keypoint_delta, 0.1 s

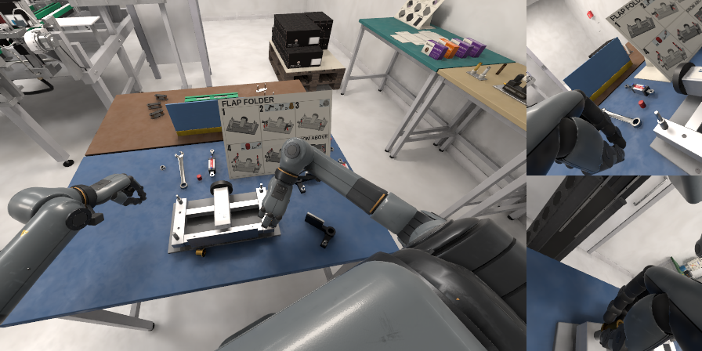R 22 575 300, -25 97 -2, -35 -11 -93, 9, tips 17 32 124, 24 56 124, 6 60 126, -13 41 60. L -371 525 343, 14 98 17, -22 20 -96, 0, tips 16 -42 123, 24 -53 125, 6 -44 69, -13 -41 61. Base. Head -27 50. Camera 658, 0 77 64, 100 0 0

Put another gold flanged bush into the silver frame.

R500516499497499492503501509t500506498i500500499m500495498r500500501 L500500500t500497499i500503499m500500500r500500500 B500500500
